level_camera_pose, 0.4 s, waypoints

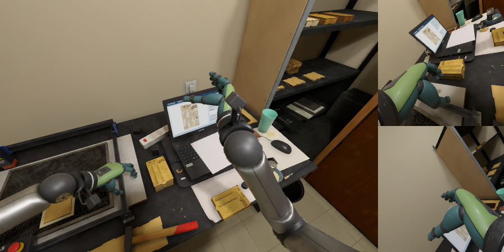R 34 228 407, -71 9 69, 66 -24 71, 96, tips 15 -12 123, 21 106 124, 4 106 125, -13 107 122, -28 104 102. L -236 566 287, 21 97 8, -47 18 -86, 56, tips 15 -11 124, 23 -82 125, 6 -82 125, -10 -40 66, -21 -39 60. Camera 697, 0 68 73, 100 0 0
R508557352429509569566476571096t500500500i500500500m500500500r500500500l500500500 L441642322521597508453518414056t500500500i500500500m500500500r500500500l500500500

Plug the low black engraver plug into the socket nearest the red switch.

L438637343524596511499512401057r500499499
